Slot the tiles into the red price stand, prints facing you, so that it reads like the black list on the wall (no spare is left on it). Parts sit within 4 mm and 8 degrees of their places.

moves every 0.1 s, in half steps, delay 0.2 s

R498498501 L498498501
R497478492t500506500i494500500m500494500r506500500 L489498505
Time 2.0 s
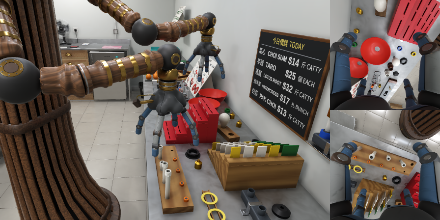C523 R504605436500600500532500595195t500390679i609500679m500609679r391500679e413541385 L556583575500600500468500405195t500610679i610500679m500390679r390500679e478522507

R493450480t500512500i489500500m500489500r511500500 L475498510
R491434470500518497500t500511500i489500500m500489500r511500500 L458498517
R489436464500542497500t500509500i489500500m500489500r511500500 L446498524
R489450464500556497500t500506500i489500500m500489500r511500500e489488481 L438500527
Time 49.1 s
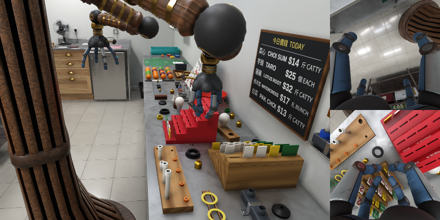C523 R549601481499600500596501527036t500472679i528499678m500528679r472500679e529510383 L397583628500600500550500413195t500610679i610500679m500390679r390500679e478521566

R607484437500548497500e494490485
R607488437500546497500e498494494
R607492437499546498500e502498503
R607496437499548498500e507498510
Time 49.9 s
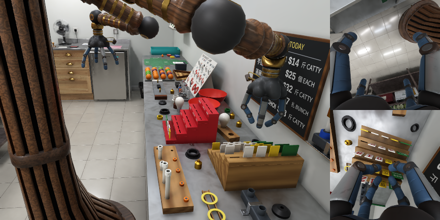C523 R601598451499600501588501452036t500472679i528499678m500528679r472500679e528508379 L397583628500600500550500413195t500610679i610500679m500390679r390500679e478521566

R551528471498524497500e514510530
R527526486499512496500
R507516495499504496500
R499504498
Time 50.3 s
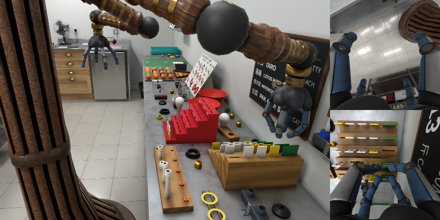C523 R613603444499600501578502437036t500472679i528499678m500528679r472500679e530509383 L397583628500600500550500413195t500610679i610500679m500390679r390500679e478521566

hold
hold
hold
hold
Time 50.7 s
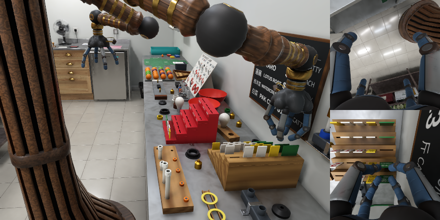C523 R614605443500600500577500436036t500472679i528499678m500528679r472500679e530510384 L397583628500600500550500413195t500610679i610500679m500390679r390500679e478521566

hold
R495496503
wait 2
R498498501
hold
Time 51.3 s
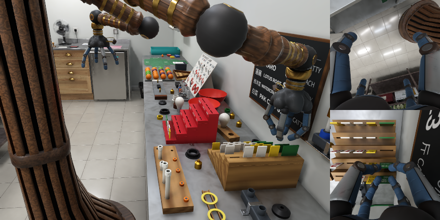C523 R613605444500600500577500436036t500472679i528499678m500528679r472500679e530510384 L397583628500600500550500413195t500610679i610500679m500390679r390500679e478521566

R497506500t500505500i496501500m500495500r506500499
R497522500r506500499
R496538501t500505500i496500500r505500500
R496546501498500501500t500505500i496500500m500495500r504500500
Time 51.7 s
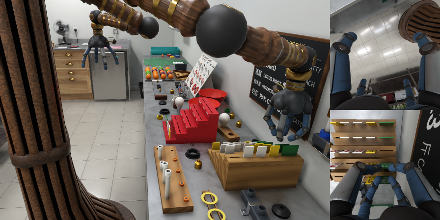C523 R614607444500600500577500436030t500476679i526500679m500525679r476500679e530512385 L397583628500600500550500413195t500610679i610500679m500390679r390500679e478521566

R497542500t500505500i496500500m500495500r504500500
R497532502t500505500i496500500m500495500r505500500e504512519
R497518500t500505500i495500500m500495500r505500500e504504512
R497506500t500505500i495500500m500495500r505500500
